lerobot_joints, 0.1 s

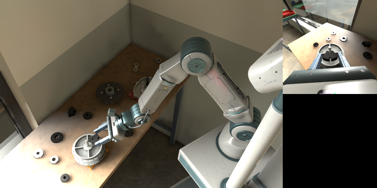R joints -45 32 8 124 158 32 5, 383 492 124, 31 77 -56, 93 -36 1, 53. Torso joints 520. Camera -252 662 1150, 55 -34 -76, -52 -85 0
{"j1.pos": -44.5, "j2.pos": 32.1, "j3.pos": 8.1, "j4.pos": 124.2, "j5.pos": 157.8, "j6.pos": 32.1, "j7.pos": 5.4, "grip.pos": 48, "t1.pos": 520.2}

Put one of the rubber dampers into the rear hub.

{"j1.pos": -45.1, "j2.pos": 34.1, "j3.pos": 7.3, "j4.pos": 124.3, "j5.pos": 158.6, "j6.pos": 34.2, "j7.pos": 4.3, "grip.pos": 44, "t1.pos": 520.3}
